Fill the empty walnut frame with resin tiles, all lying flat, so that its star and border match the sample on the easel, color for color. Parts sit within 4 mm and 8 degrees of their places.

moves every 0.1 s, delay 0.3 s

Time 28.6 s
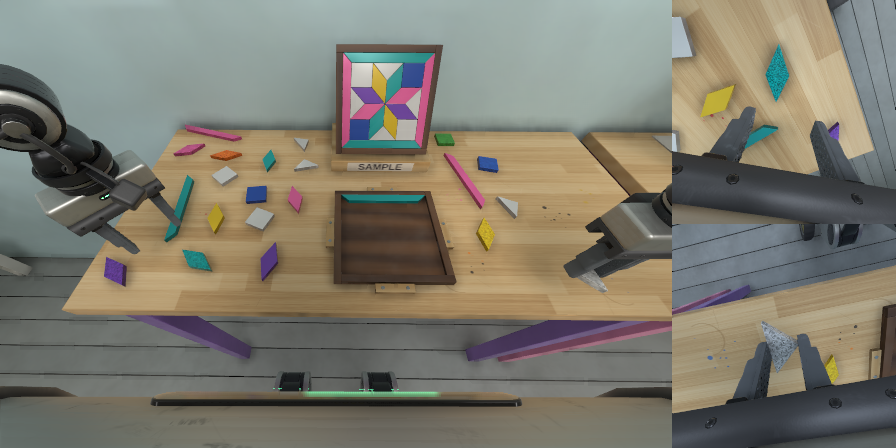C555 R587587288500600500401500487029e626508232 L424588304500600500434500425061e371526254 E500555

R489503508500493500500
R490503509500493500500e490580515
R488502509500492500500e485564519
R487502508500492500500e485540520
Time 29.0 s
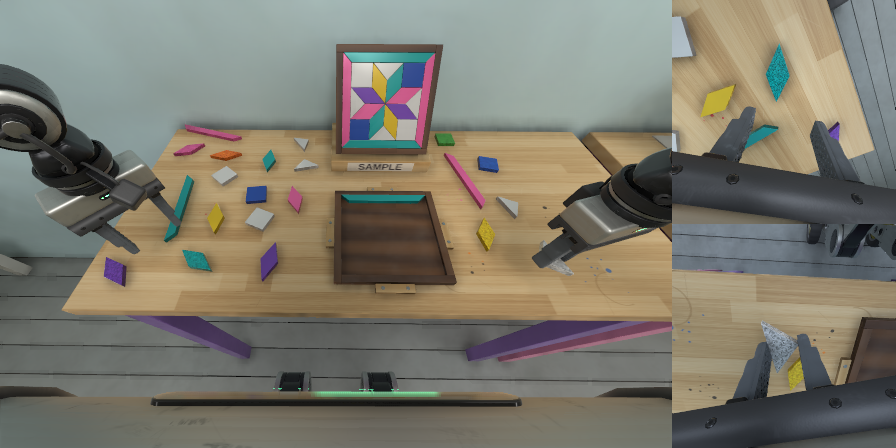C555 R581588293500600500404500471029e628535239 L424588304500600500434500425061e371526254 E500555

R487502508500492500500
R479504514500487500500
R463507526500476500500
R450508535500468500500e463526558
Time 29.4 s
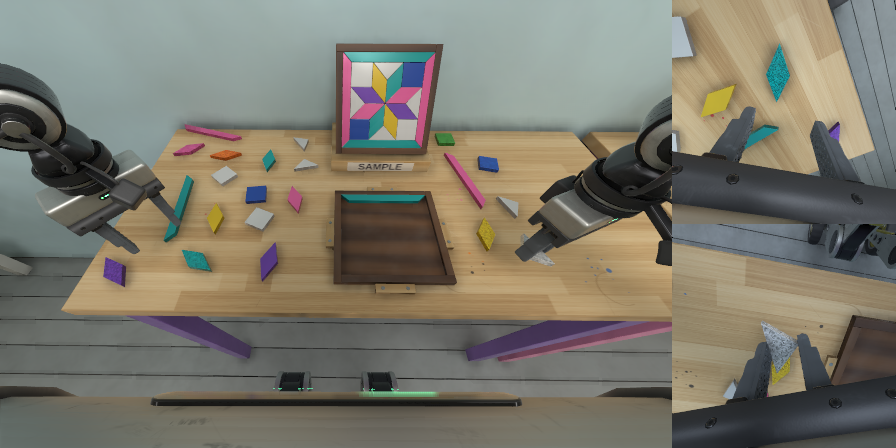C555 R575589297500600500408500460029e622555246 L424588304500600500434500425061e371526254 E500555

R445508538501464500500e460515558
R444510539501463500500
R444513539501464501500
R445514538501465501500e459496540
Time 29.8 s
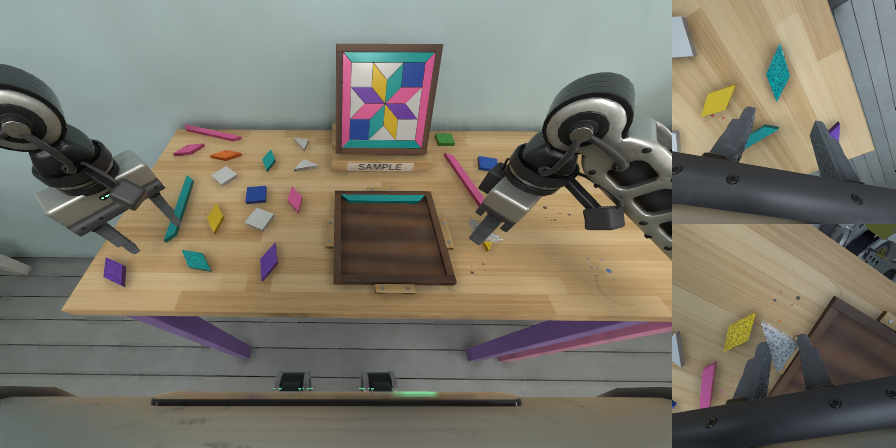C555 R556592310501600499434500424029e608566270 L424588304500600500434500425061e371526254 E500555

R449515535500467501500e467482537
R459514529500473501500e476476530
R475509518501483502500e486482518
R488505509501492502500e494492507
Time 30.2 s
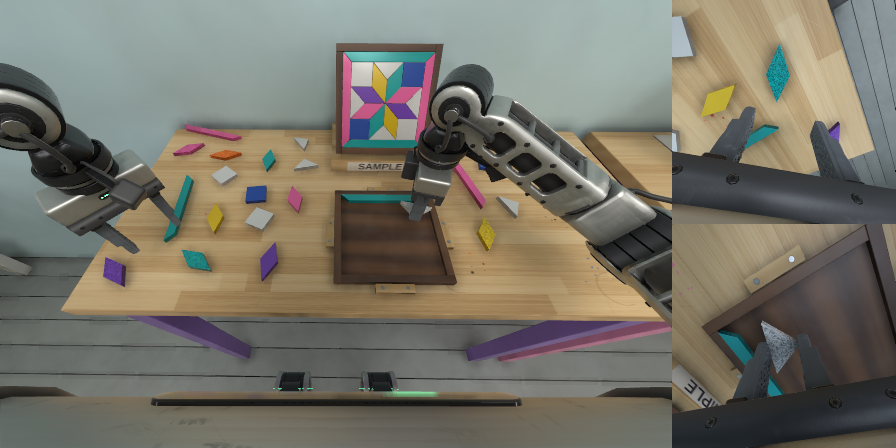C555 R532598327501600499482499402029e589564289 L424588304500600500434500425061e371526254 E500555

hold
R499501501
hold
hold
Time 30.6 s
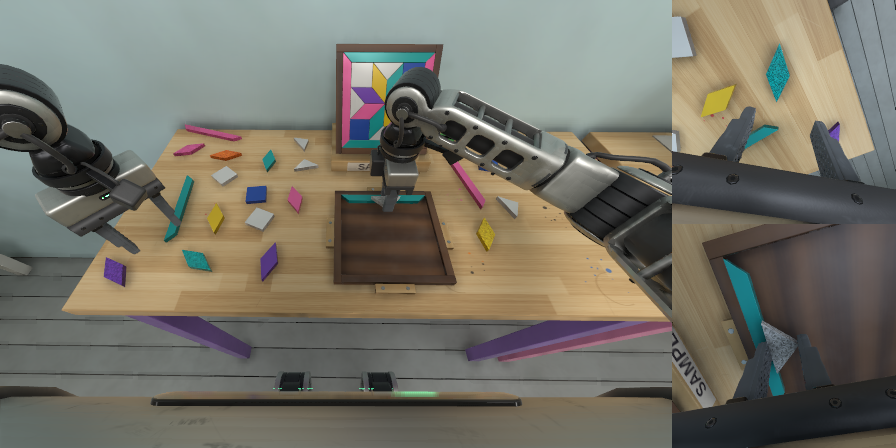C555 R525601332500600500499500400029e585559294 L424588304500600500434500425061e371526254 E500555

R500501500
R500503500
R500505500
R500505500
R500505500
R500504500
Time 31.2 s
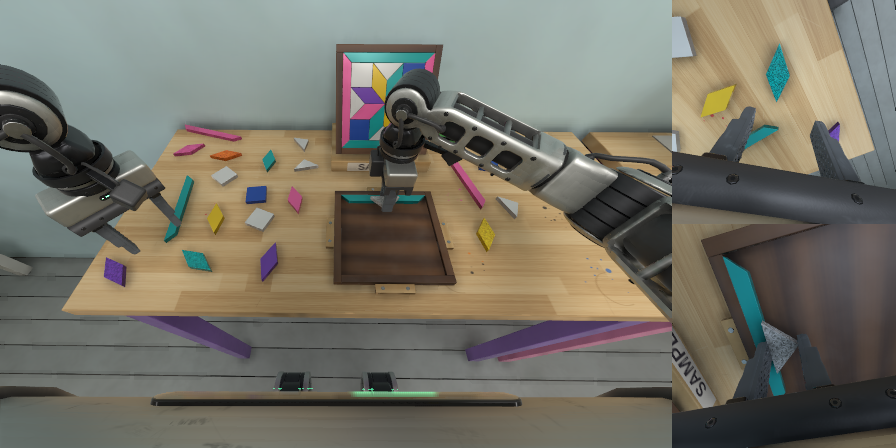C555 R525601332500600500499500400029e585559294 L424588304500600500434500425061e371526254 E500555

R500503500
hold
R501500500500500500510
R501500500500500500509
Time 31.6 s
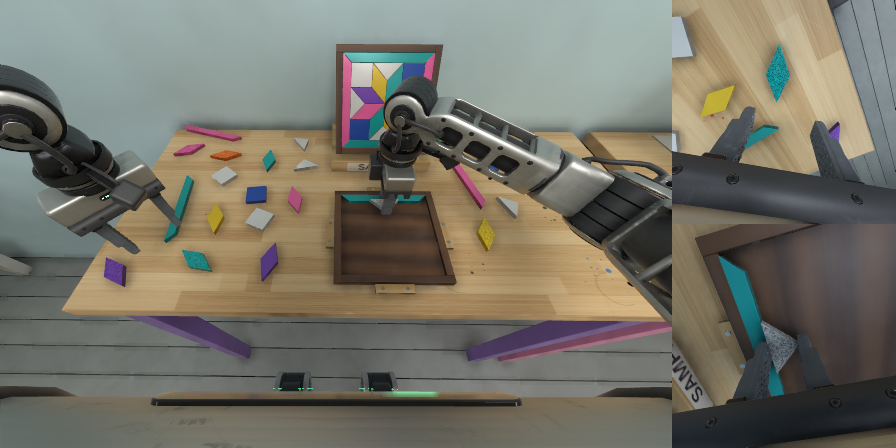C555 R525603332500600500499500400029e585560293 L424588304500600500434500425061e371526254 E500555

R500500500
hold
hold
hold
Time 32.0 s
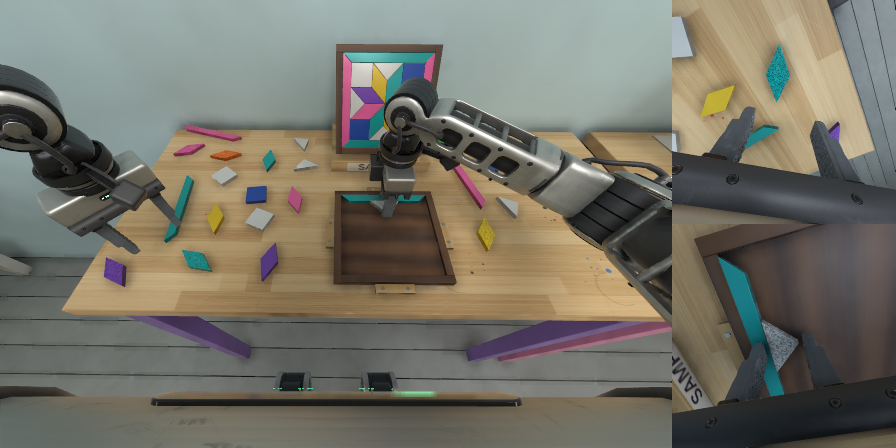C555 R525604332500600500499500400038e585560293 L424588304500600500434500425061e371526254 E500555

R500494500
R501488501500501500495
R508484504500506500500e506488503
R517484508500513500500e512483502
R532488515500524500500e518486496
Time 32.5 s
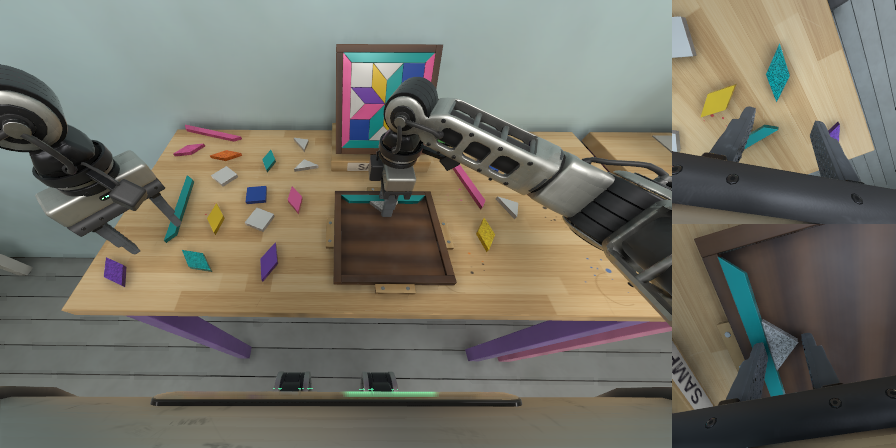C555 R525602332500600500498500400038e585559294 L424588304500600500434500425061e371526254 E500555

R545494521500534500500
R552498524500539500500
R554500525500541500500
R554501526500542500500
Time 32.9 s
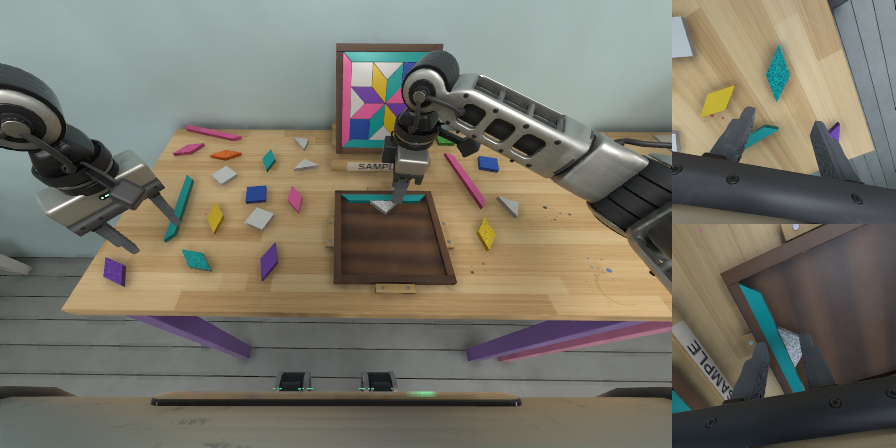C555 R536596337500600500471500404033e592554292 L424588304500600500434500425061e371526254 E500555

R554503525500542500500
R551505523500539500500
R544505521500533499500
R530503515500522499500
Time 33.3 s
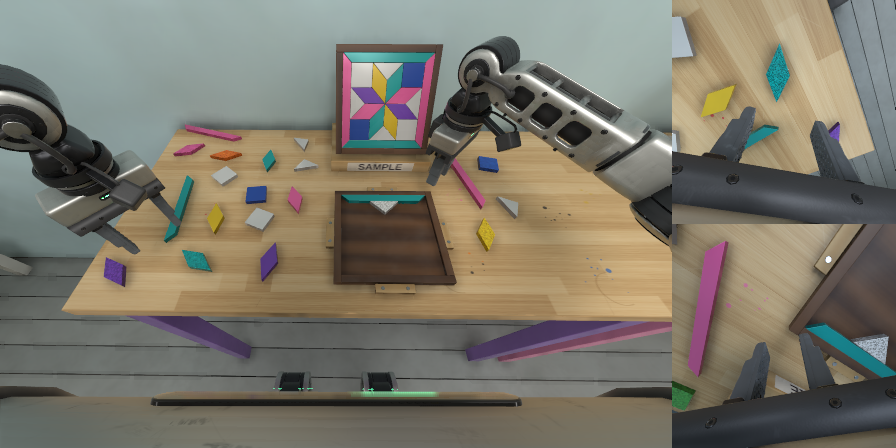C555 R559596348500600500420499440033e599552288 L424588304500600500434500425061e371526254 E500555

R515501508501512499500
R506500503501505499500
hold
hold
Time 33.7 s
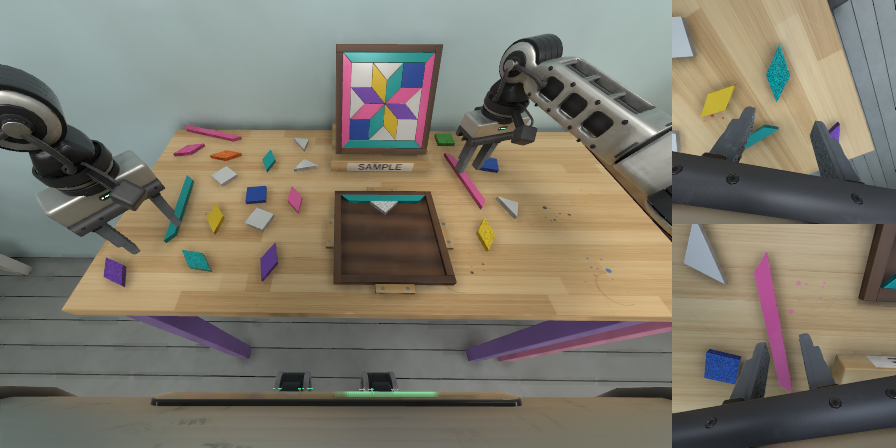C555 R576598356500600499402499479033e599551288 L424588304500600500434500425061e371526254 E500555

hold
R500508500
R500516501
R500518501
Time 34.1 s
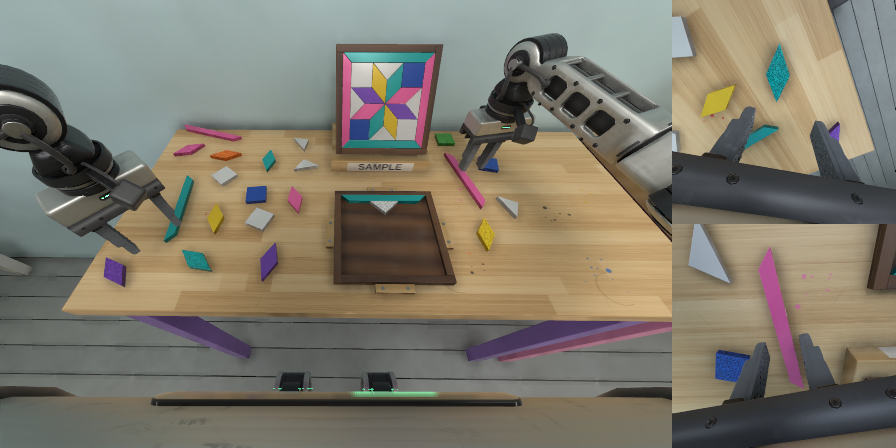C555 R576598356500600500402500481033e599551288 L424588304500600500434500425061e371526254 E500555

R499516500
R499511499
R500505500
hold
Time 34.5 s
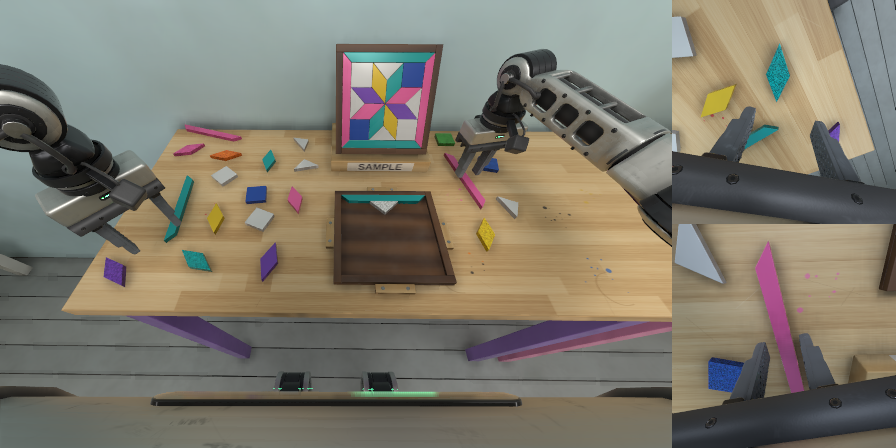C555 R576605356500600500402500481033e599553288 L424588304500600500434500425061e371526254 E500555

hold
R499500500500500500467
hold
R500500500
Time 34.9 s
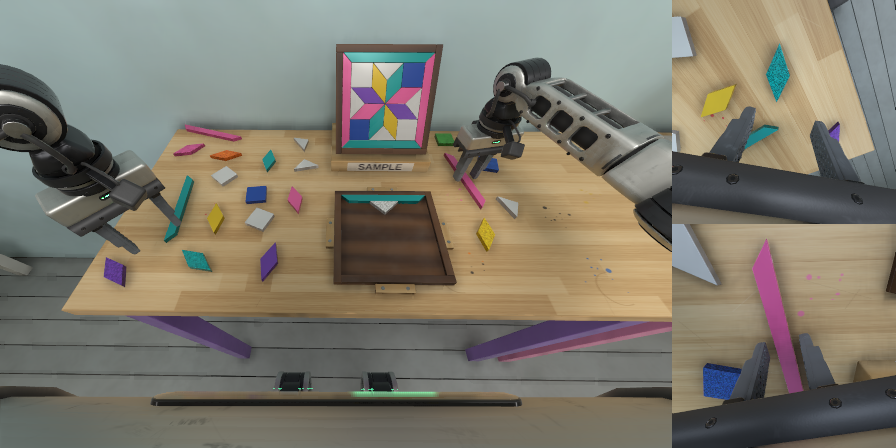C555 R577606356500600500402500481033e598554288 L424588304500600500434500425061e371526254 E500555

hold
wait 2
R500494500
R500487499
R499481498
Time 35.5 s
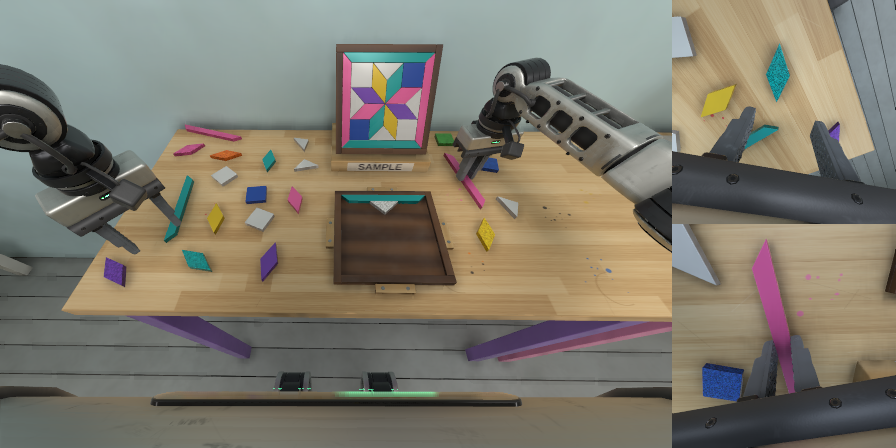C555 R576606356500600500402500481016e598554288 L424588304500600500434500425061e371526254 E500555

R497480496
R494485492
R492493488
R491498486
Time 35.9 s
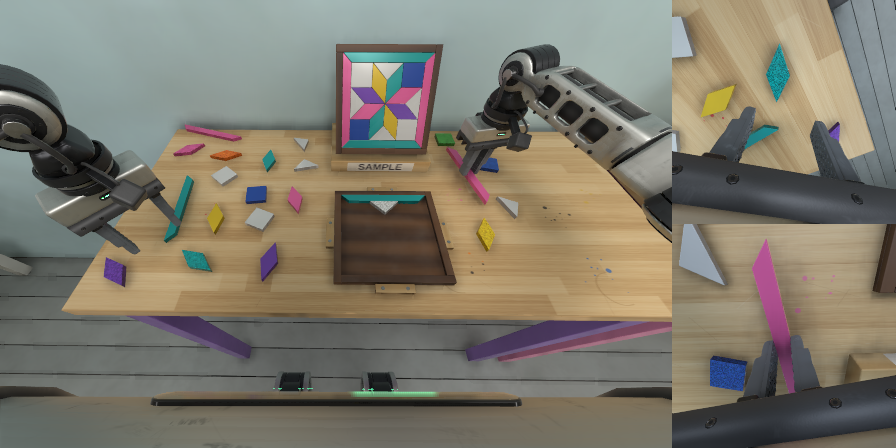C555 R576599355500600500402500481016e600551288 L424588304500600500434500425061e371526254 E500555

R491500485
R491500485
R491500485
R492500485
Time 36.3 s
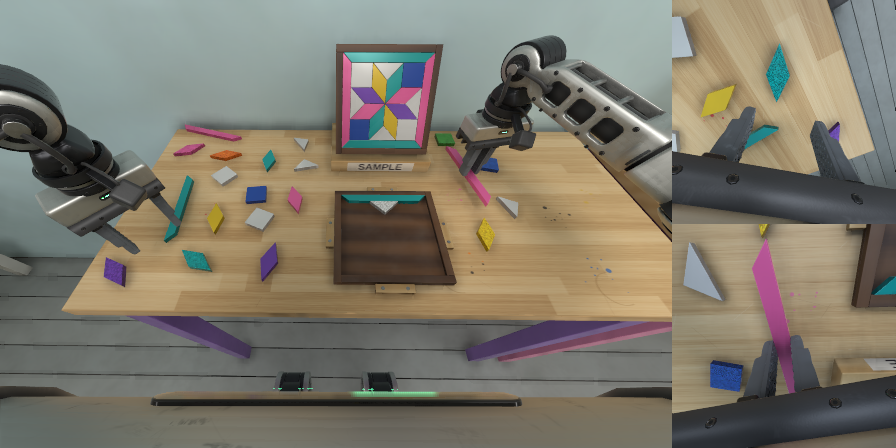C555 R572597350501600500402501481016e603552285 L424588304500600500434500425061e371526254 E500555

R492500485
R492500485
R492500484500499501500
R491500485500493501500
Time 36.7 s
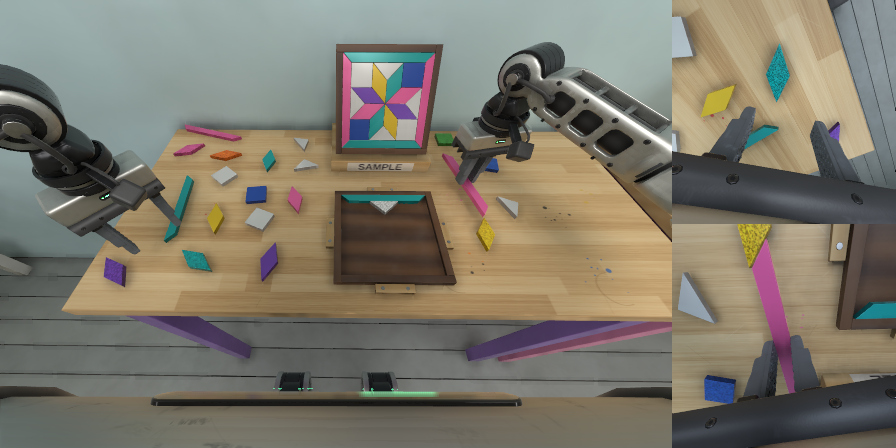C555 R569597344500600500402501481016e605553283 L424588304500600500434500425061e371526254 E500555

R491500485500486500500
R491500485500472500500
R491500485500459500500
R491500486500451501500
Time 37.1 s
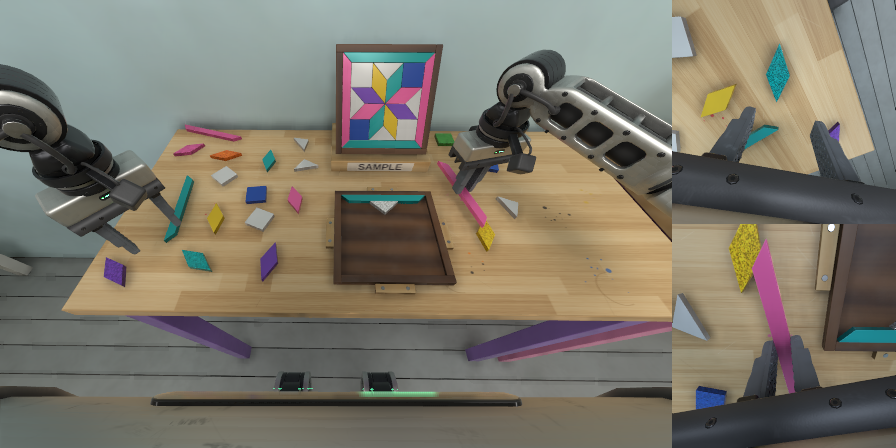C555 R564597336500600500404500471016e607553279 L424588304500600500434500425061e371526254 E500555

R490499486500448501500
R490500485500446501500
R490500486500446501500
R489500486500446502500
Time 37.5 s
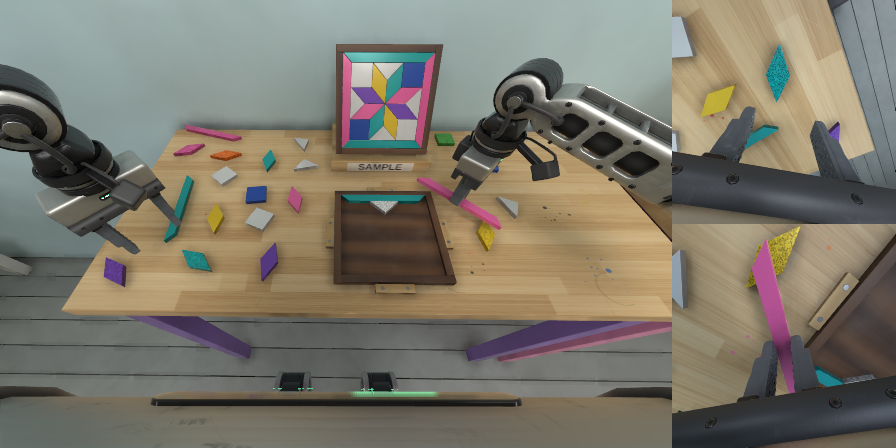C555 R560597330499600501446500416016e610552277 L424588304500600500434500425061e371526254 E500555

R488500487500446502500
R488500487500447501500
R488500487499447501500
R487501488499446501500
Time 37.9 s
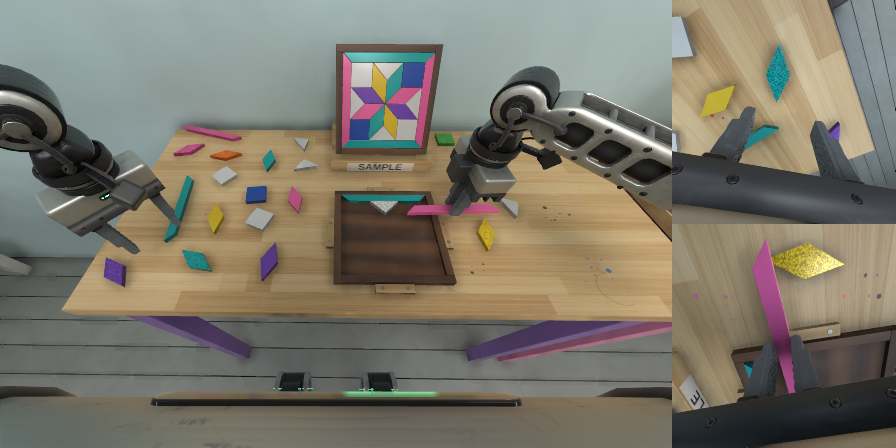C555 R555597324497600499525500403016e611551276 L424588304500600500434500425061e371526254 E500555

R487503489499446501500
R487505490499450500500
R489505492499457500500
R492503495500470501500
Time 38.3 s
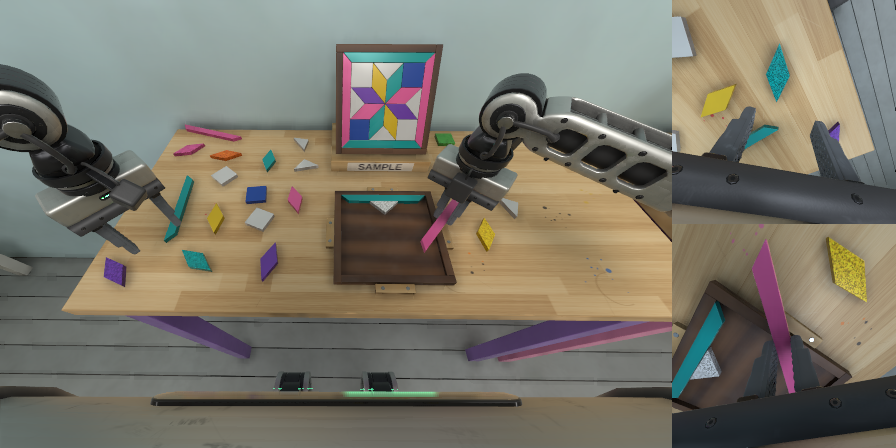C555 R550598318498600496588500452016e609551278 L424588304500600500434500425061e371526254 E500555

R496502497500484501500
R499501499500494500500
hold
hold
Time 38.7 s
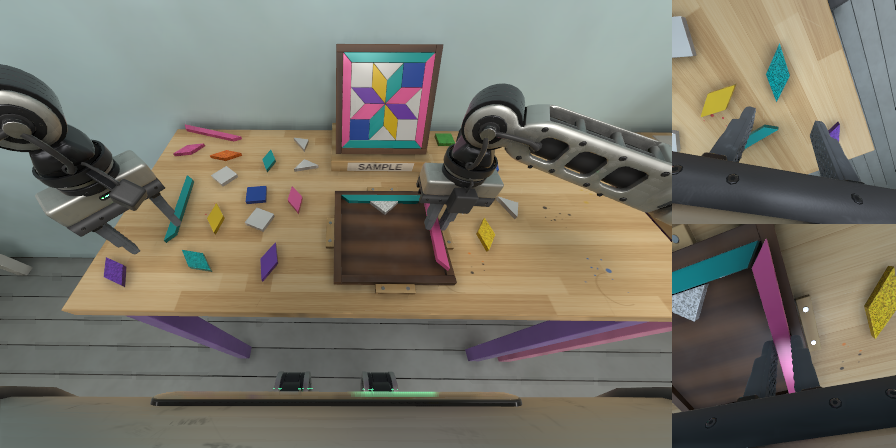C555 R546599316499600495600501495016e608551280 L424588304500600500434500425061e371526254 E500555

R500501500500500500500
R500504500
R500506500
R500506500
R500505500
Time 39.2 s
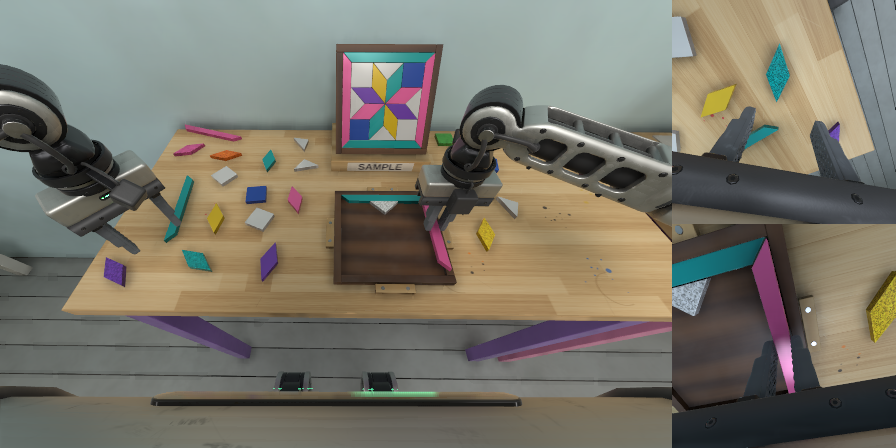C555 R546600316500600495600500498016e607551280 L424588304500600500434500425061e371526254 E500555

R500504501500499500500
R500503503
R500502503501500500500
R500502501503500500500
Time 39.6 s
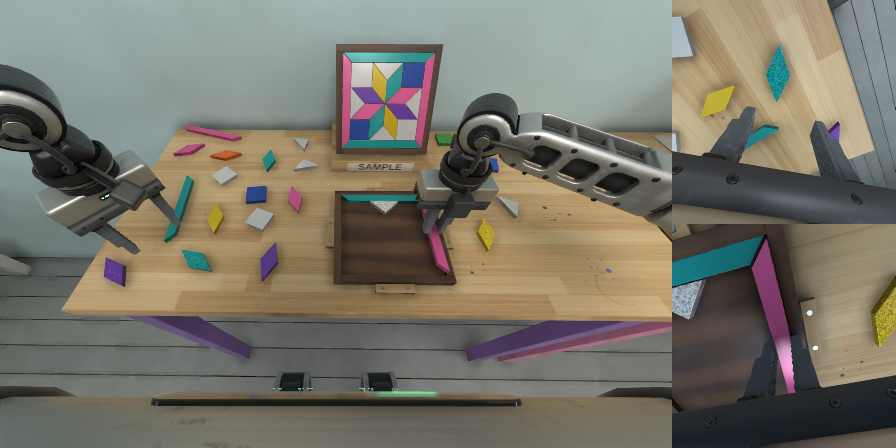C555 R546602316500600495600500498016e607552280 L424588304500600500434500425061e371526254 E500555

R500502500505500500500
hold
R501501499501500500510
R501501499501500500508
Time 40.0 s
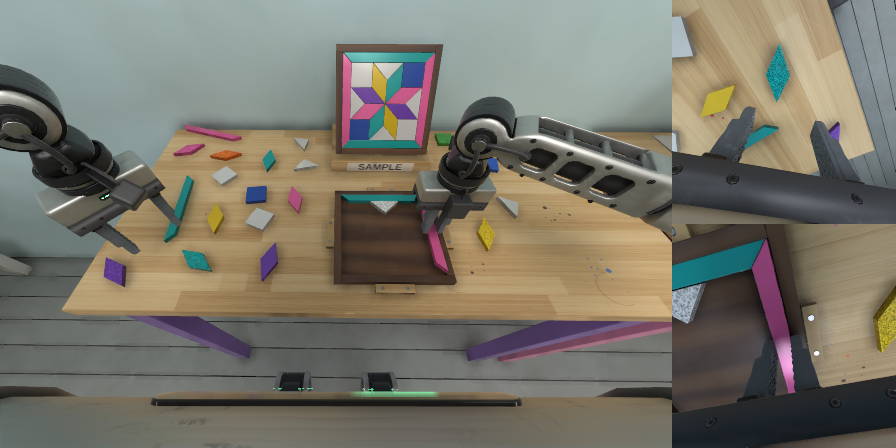C555 R546604317500600498600500499016e608552279 L424588304500600500434500425061e371526254 E500555

hold
hold
hold
hold
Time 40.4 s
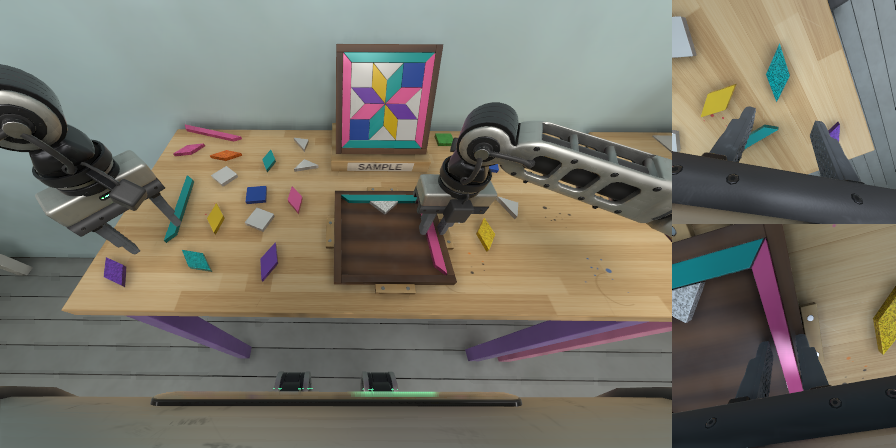C555 R547604316500600500600500499024e608552279 L424588304500600500434500425061e371526254 E500555

R500494501
R501488502500501500536
R505483506500506500500
R513482513499514500500
R524487526499526500500
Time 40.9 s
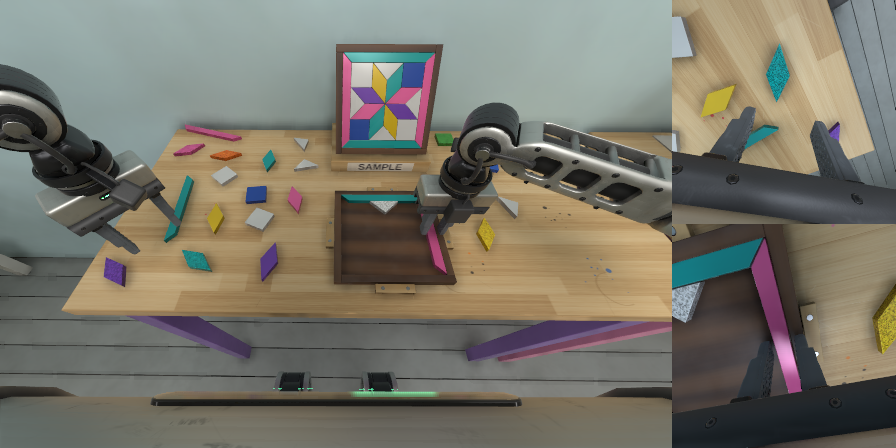C555 R547602317500600501600500499025e608551279 L424588304500600500434500425061e371526254 E500555

R534494537500537500500
R540498543500542500500
R542499545500544500500
R542500546501545499500
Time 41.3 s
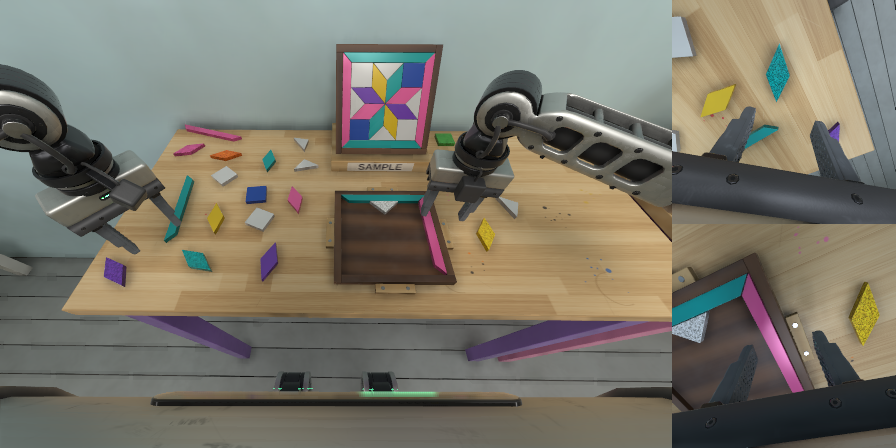C555 R554596325500600500595500470060e610549279 L424588304500600500434500425061e371526254 E500555

R542501546501545499500
R541503546500545499500
R541506544500544499500
R535507539501539499500
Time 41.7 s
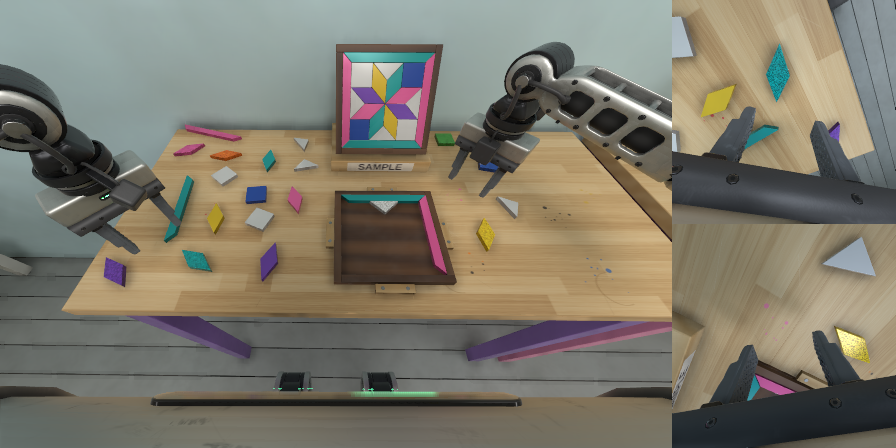C555 R573596345500600500555500417060e607547283 L424588304500600500434500425061e371526254 E500555

R530507534501533499500
R523506526501525499500
R514505517501515499500
R507503509501507499500
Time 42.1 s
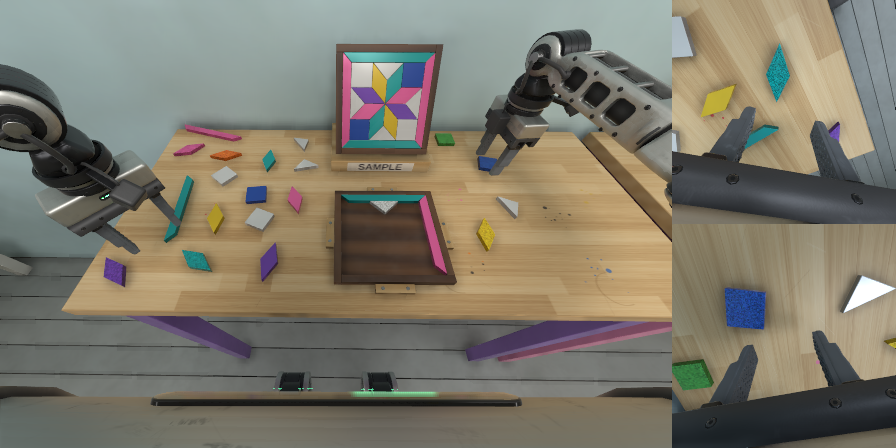C555 R589598362499600499496499400060e596545293 L424588304500600500434500425061e371526254 E500555

hold
R501500501
hold
hold
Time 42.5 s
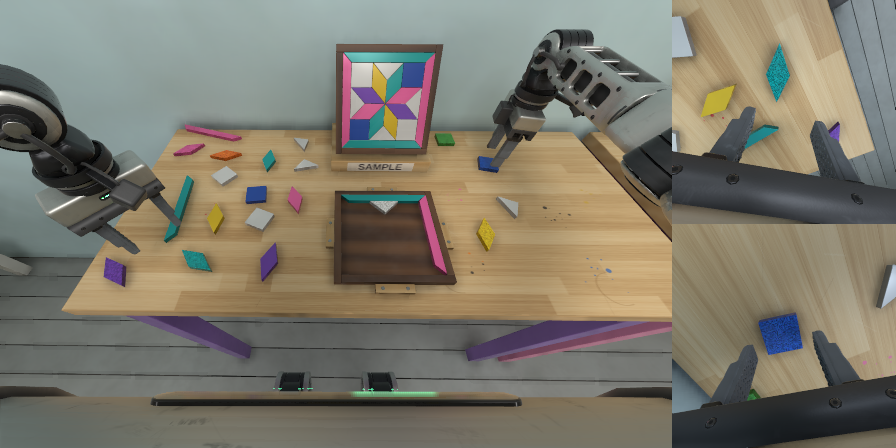C555 R595600368500600499475499403060e590543297 L424588304500600500434500425061e371526254 E500555

R499506500
R500512500
R500514500500501500500
R500512500
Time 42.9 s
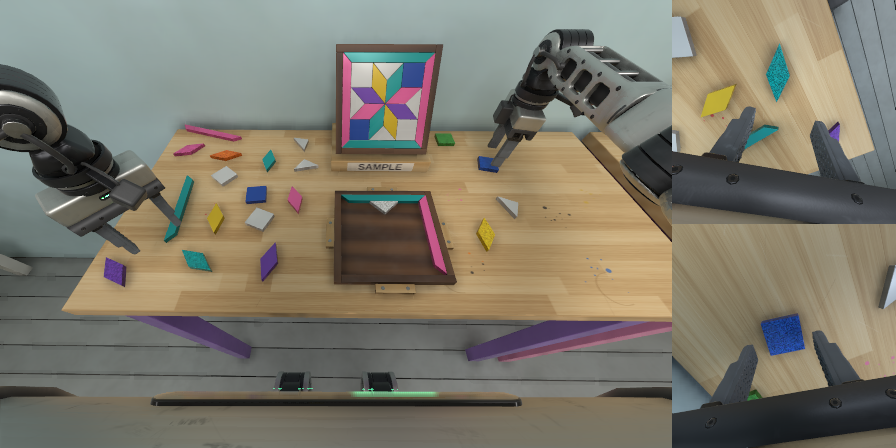C555 R595600369500600500476500403060e590544297 L424588304500600500434500425061e371526254 E500555

R500508500
R500504500
hold
R500501500
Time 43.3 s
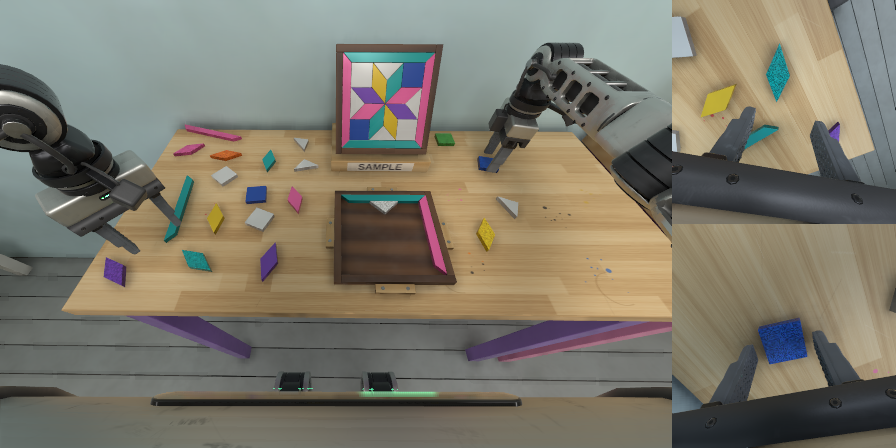C555 R595606368500600500475500403060e589545297 L424588304500600500434500425061e371526254 E500555

R500500501500500500471
hold
hold
hold
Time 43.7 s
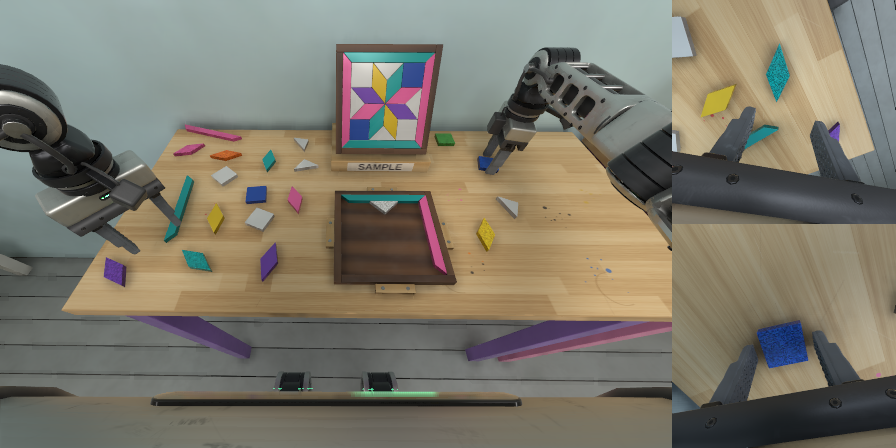C555 R595606369500600500475500403060e588546297 L424588304500600500434500425061e371526254 E500555

hold
hold
hold
hold
